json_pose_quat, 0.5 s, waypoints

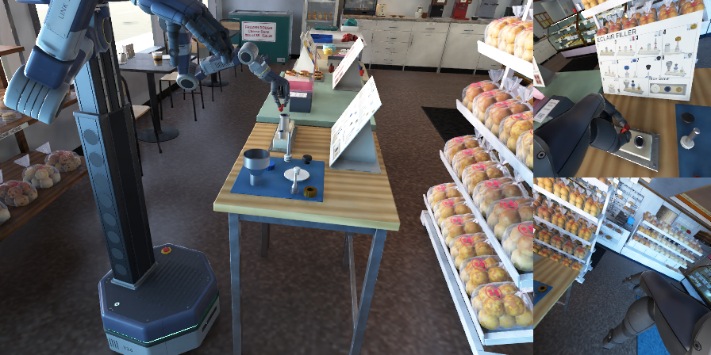R 492 -359 1323, 17 21 -96, 98 8 19, 96, tips 15 -12 123, 21 106 124, 4 106 125, -13 107 122, -28 104 102. L 433 386 1008, 23 -21 -95, -68 -73 0, 2, tips 16 -34 124, 16 -58 126, 7 -44 68, -10 -41 60, -22 -41 54. Base. Camera 849 -998 1460, -28 83 -48, 94 34 2
{"right": {"position": [0.492, -0.359, 1.323], "rotation": [0.009, -0.666, -0.733, -0.136], "gripper": 0.096, "thumb": [0.015, -0.012, 0.123], "index": [0.021, 0.106, 0.124], "middle": [0.004, 0.106, 0.125], "ring": [-0.013, 0.107, 0.122], "little": [-0.028, 0.104, 0.102]}, "left": {"position": [0.433, 0.386, 1.008], "rotation": [0.057, 0.918, -0.364, 0.147], "gripper": 0.002, "thumb": [0.016, -0.034, 0.124], "index": [0.016, -0.058, 0.126], "middle": [0.007, -0.044, 0.068], "ring": [-0.010, -0.041, 0.060], "little": [-0.022, -0.041, 0.054]}, "base": [0.000, 0.000, 0.000]}

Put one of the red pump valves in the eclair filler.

{"left": {"position": [0.425, 0.436, 1.008], "rotation": [0.063, 0.935, -0.271, 0.220], "gripper": 0.000, "thumb": [0.016, -0.039, 0.123], "index": [0.017, -0.053, 0.125], "little": [-0.021, -0.041, 0.054]}}
